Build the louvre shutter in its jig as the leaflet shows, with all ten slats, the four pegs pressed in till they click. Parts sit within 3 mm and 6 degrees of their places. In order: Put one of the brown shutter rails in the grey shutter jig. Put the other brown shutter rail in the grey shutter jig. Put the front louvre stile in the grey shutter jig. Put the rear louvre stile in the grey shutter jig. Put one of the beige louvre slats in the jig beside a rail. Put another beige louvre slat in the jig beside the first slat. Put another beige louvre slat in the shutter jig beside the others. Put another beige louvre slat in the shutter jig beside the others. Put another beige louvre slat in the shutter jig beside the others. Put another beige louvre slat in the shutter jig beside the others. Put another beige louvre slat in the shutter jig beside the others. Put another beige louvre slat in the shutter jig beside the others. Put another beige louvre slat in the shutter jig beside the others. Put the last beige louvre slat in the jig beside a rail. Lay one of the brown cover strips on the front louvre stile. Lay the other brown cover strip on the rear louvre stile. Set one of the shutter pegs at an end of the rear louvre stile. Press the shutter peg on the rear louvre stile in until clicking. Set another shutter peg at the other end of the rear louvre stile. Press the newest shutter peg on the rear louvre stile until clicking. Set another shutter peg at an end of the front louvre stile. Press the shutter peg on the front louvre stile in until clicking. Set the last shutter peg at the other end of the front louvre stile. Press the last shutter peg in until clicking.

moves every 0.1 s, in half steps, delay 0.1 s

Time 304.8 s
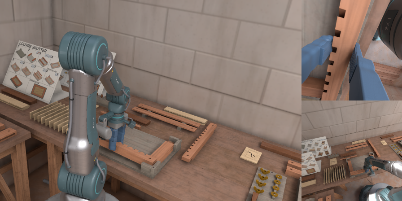C524 R476681504496600502451500413035e461557431

R505504497
R510502501
R508502502
R506504499499500498500
R503502494
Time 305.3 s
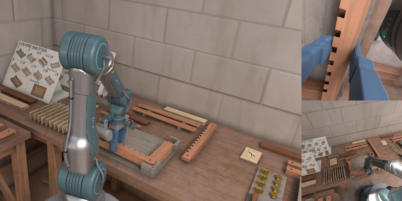C524 R477683504496600502450500413035e461557434

R500500488
R499502489499500498500
R499506494498500497500
R500510496
R498510497497500499500
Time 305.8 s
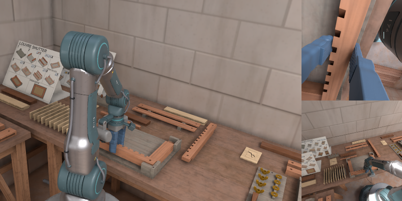C524 R477684504498600501450500413035e461557434

R499510498
R498508501
hold
R499498498501500497500
R499498498
